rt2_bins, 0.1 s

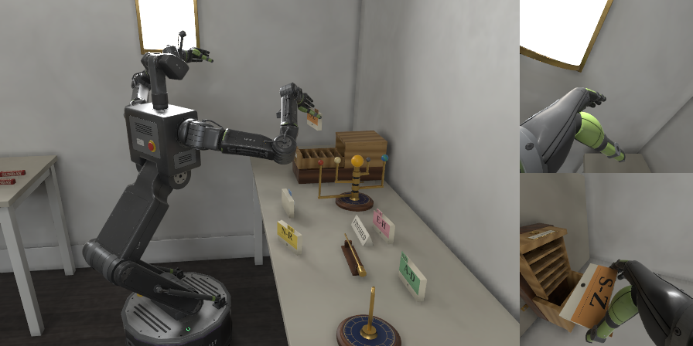R 603 -333 335, 68 -46 -57, 55 84 -2, 96, tips 16 -21 119, 21 115 118, 4 114 122, -12 109 120, -28 107 100. L 464 209 560, 84 -44 -33, -52 -84 -19, 96, tips 15 12 123, 21 -106 124, 4 -106 125, -13 -107 122, -28 -104 102. Base. Camera -931 -1437 803, 68 64 -37, 68 -73 -1

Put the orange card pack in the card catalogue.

0 128 128 128 128 128 128 0 128 128 128 128 128 128 128 128 128 128 128 128 128 128 128 128 128 128 128 128 128 0 128 128 128 128 128 128 128 128 128 128 128 128 128 128 128 129 131 130
